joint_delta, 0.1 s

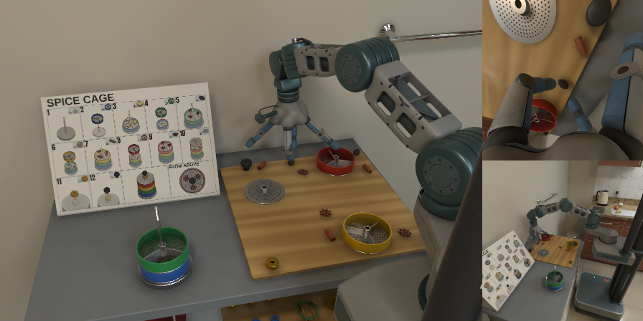R joints 15 -36 59 56 11 69 36, 695 104 62, -5 -9 -99, 90 -43 0, 40, tips 0 -29 158, 124 0 138, 0 29 158, -124 0 138. Torso joints 575. Base. Camera -318 449 744, 81 -16 -56, -20 -98 -1

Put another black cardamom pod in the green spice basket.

R501500510504495487505499t500500500i500500500m500500500r500500500
